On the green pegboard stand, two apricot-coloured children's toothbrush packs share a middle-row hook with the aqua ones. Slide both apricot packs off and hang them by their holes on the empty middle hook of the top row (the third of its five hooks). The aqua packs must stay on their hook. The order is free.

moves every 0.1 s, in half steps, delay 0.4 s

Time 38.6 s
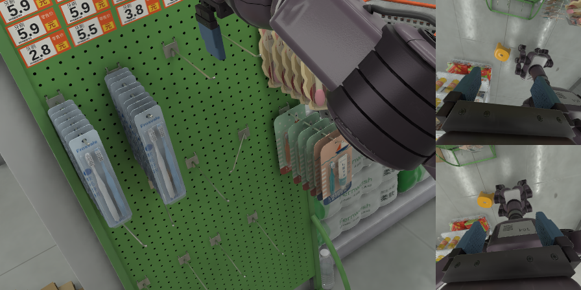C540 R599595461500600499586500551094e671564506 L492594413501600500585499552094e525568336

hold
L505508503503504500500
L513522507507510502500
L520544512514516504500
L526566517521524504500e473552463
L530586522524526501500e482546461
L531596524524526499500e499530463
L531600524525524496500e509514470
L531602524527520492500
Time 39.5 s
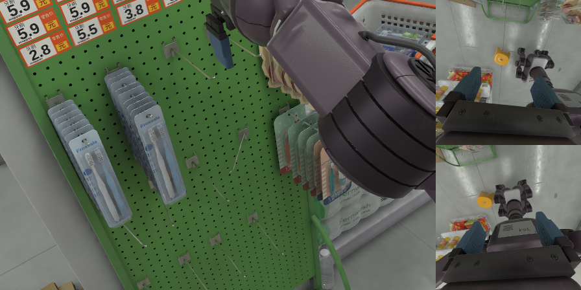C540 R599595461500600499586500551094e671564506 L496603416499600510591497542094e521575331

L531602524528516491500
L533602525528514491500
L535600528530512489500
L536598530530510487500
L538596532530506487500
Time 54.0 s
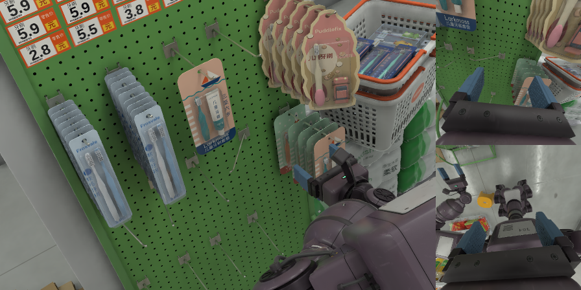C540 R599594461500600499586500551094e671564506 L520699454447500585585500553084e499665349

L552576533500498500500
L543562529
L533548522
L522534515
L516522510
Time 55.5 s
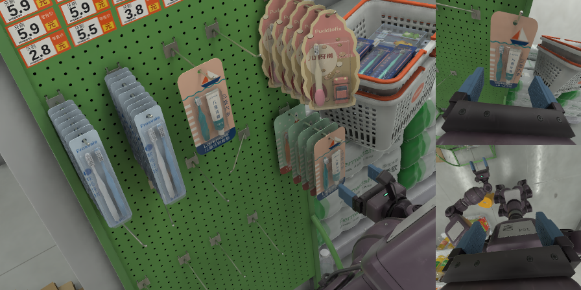C540 R599594461500600499586500551094e671564506 L540727470445500584584500555084e515696367

L476492537
L482496532500502500500
L487500523
L490498516
L493500508
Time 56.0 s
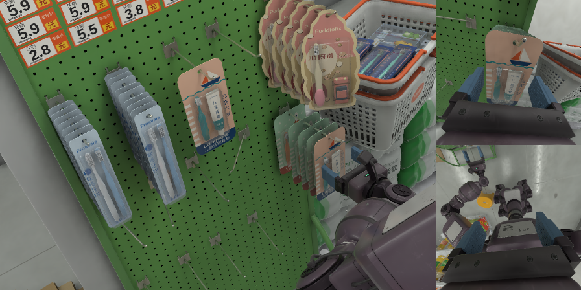C540 R599595461500600499586500551094e671564506 L531722482446500584584500554084e512692374

hold
hold
L502500499500500500476
hold
hold
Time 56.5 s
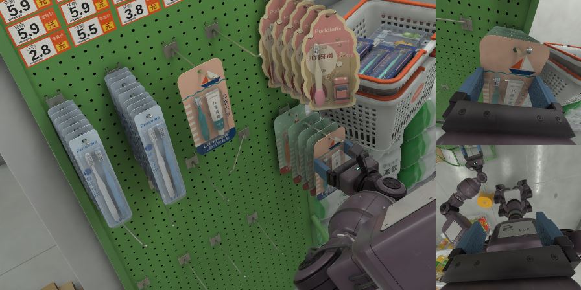C540 R599595461500600499586500551094e671564506 L530722485447500585585500553084e511691376

hold
hold
hold
L500500500500500500494
hold
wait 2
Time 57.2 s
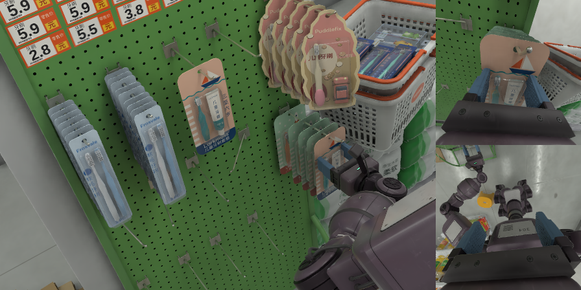C540 R599595461500600499586500551094e671564506 L530722485447500585585500553064e511691376

L503498495
L509496488
L515496480
L517498476
L517496479
L512492483e495496494
L510490484
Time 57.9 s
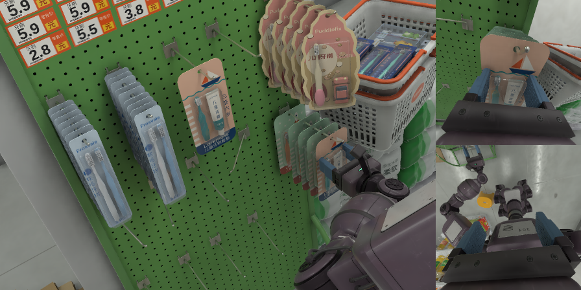C540 R599594461500600499586500551094e671564506 L532721481447500585585500553063e512692374

L509490485
L512490486
L512488486
L514486482
L515482473
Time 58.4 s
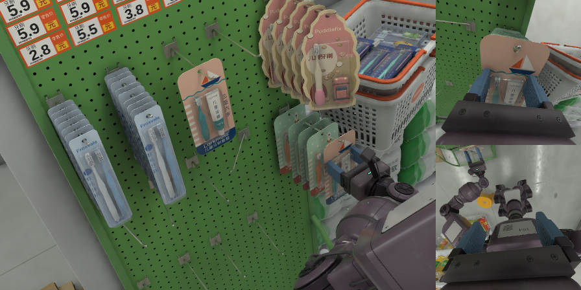C540 R599595461500600499586500551094e671564506 L535719477447500585585500553063e511691371

L513468459
L505454445
L480440442
L452434446e456422448
L434432452501502502500
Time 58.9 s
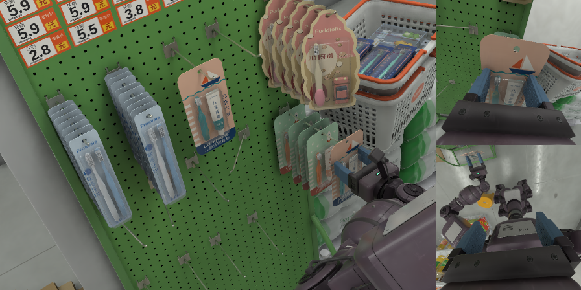C540 R599595461500600499586500551094e671564506 L538714470447500585585500553063e510690366

L430432456
L428432457500502500500
L427432456
L427432456500502500500
L428432457
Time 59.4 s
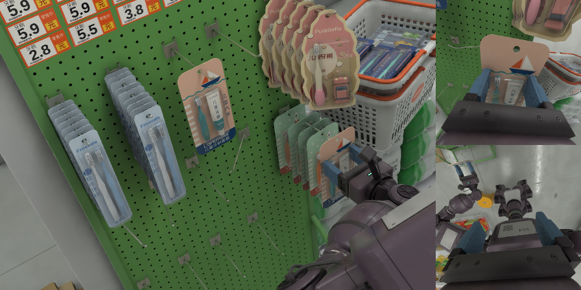C540 R599595461500600499586500551094e671564506 L524695455448500585585500552063e500669352

L428432457
L428432457501502502500
L425434457
L427434458
L427432466500500500500
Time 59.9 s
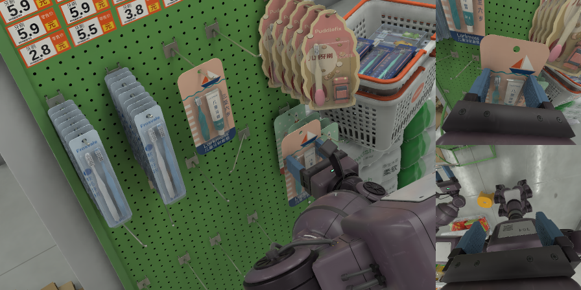C540 R599595461500600499586500551094e671564506 L506679444448500586586500552063e496634338

L430434479
L433440502
L439448523500500500500
L450460534
L463470537
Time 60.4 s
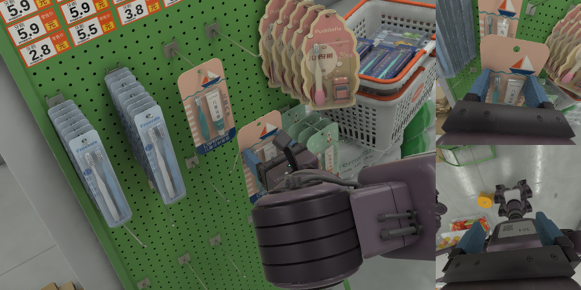C540 R599594461500600499586500551094e671564506 L485660435449500586586500551063e504600333

L478482530
L486488521
hold
hold
L500500500
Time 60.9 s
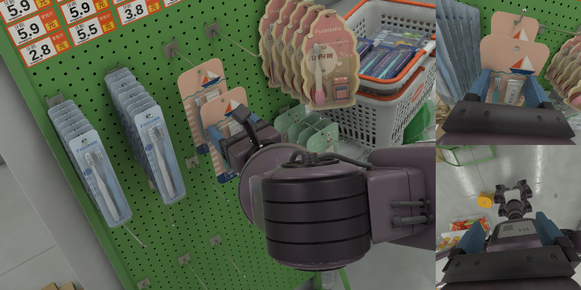C540 R599595461500600499586500551094e671564506 L475652442449500586586500551063e505599334

hold
L500498500
L503488498
L506476495
L506466495
L505464496
L502470499
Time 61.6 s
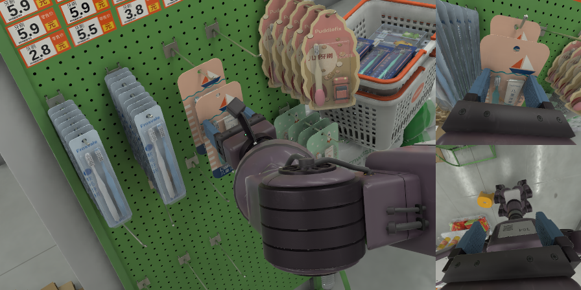C540 R599595461500600499586500551094e671564506 L474651444449500586586500551063e505599334

L500478503
L495488507
L493496511
L493502511
L495504509
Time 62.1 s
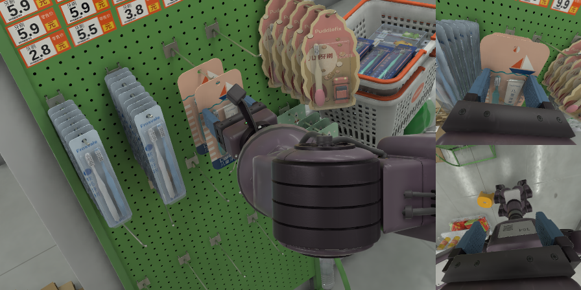C540 R599595461500600499586500551094e671564506 L475642443449500586586500551063e508591333

L495506509
L495506509
hold
hold
hold
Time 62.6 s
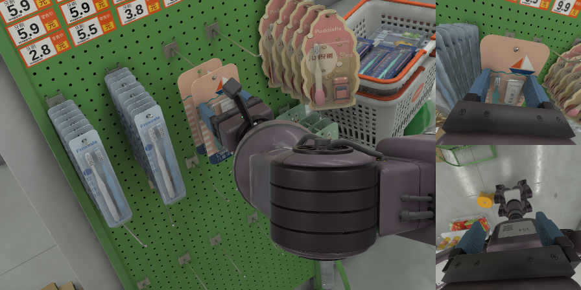C540 R599595461500600499586500551094e671564506 L473642445449500586586500551063e506595334

hold
hold
L496504508
L491508515
L488508520
L486504521
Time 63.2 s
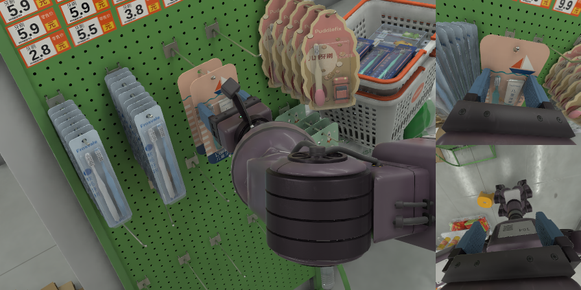C540 R599594461500600499586500551094e671564506 L473643446449500586586500551063e506596334

L489504519
L493504513500500500521
L496504508
hold
hold
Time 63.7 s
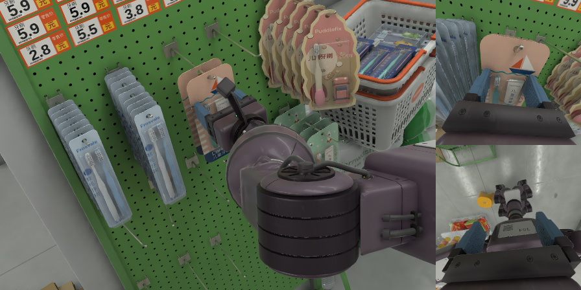C540 R599595461500600499586500551094e671564506 L470645451449500586586500551063e502603335

hold
hold
hold
hold
L507500487
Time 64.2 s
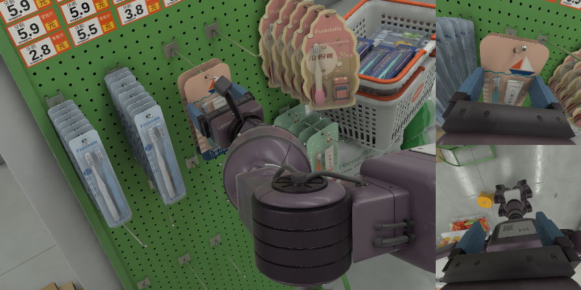C540 R599594461500600499586500551094e671564506 L469645452450500586586500550084e501605335

L514500476500500500510
L523500464
L527502456
L532506444
L537508438e537440489
L538510435
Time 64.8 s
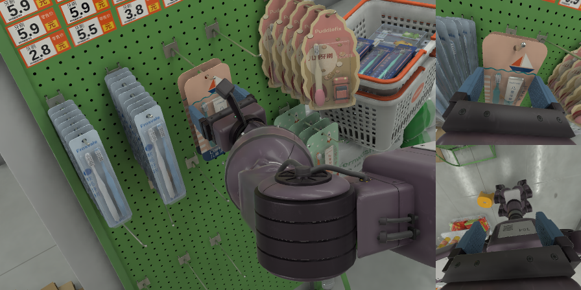C540 R599594461500600499586500551094e671564506 L471645448449500586586500551084e504599334

L536510439
L530510448
L523506459
L516504472
L509504483
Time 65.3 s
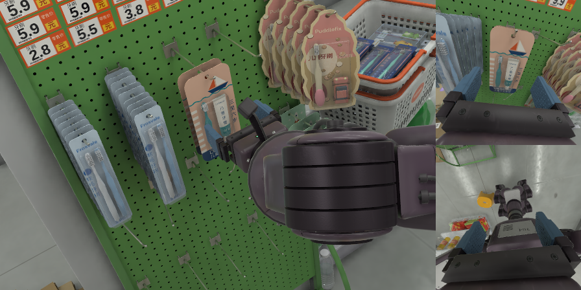C540 R599595461500600499586500551094e671564506 L481647433449500586586500551094e513584332

L504504492
hold
L500500500
hold
hold
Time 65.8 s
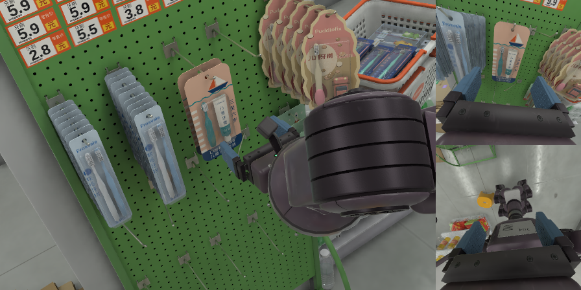C540 R599595461500600499586500551094e671564506 L486648424449500586586500551094e517579332

hold
hold
hold
hold
hold
